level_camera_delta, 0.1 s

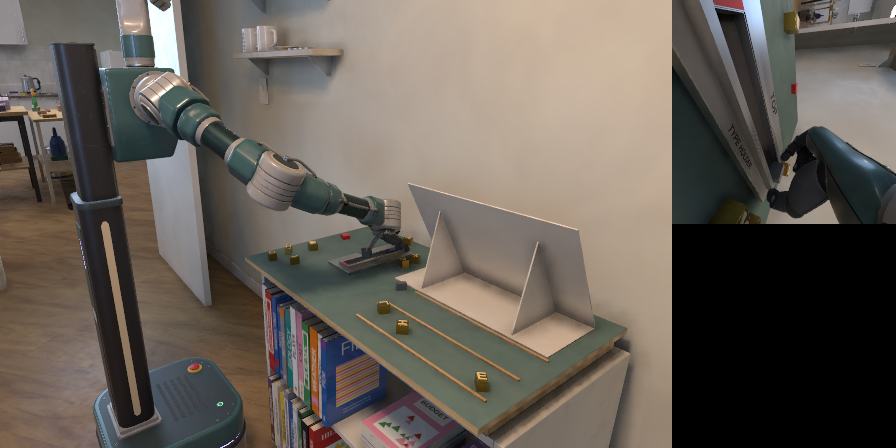R 178 485 1234, 62 66 42, -56 0 83, 28, tips 15 17 124, 15 76 126, 6 44 74, -10 40 66, -21 40 59. Base. Camera 569, 0 32 95, 100 1 0

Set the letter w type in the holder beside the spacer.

R495478500499503502499t500500500i500500500m500500500r500500500l500499501 B500500500
